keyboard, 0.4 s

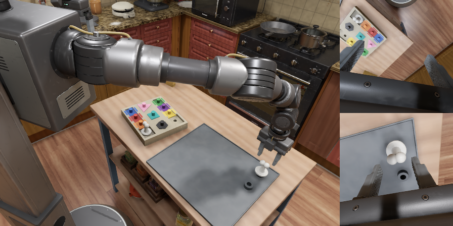R 395 715 608, 0 100 0, 66 0 -75, 54. L -326 341 858, 0 100 0, -92 0 38, 110. Base. Camera 832, 2 64 77, 100 -2 0

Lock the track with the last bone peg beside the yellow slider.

R> f30 s1 q1
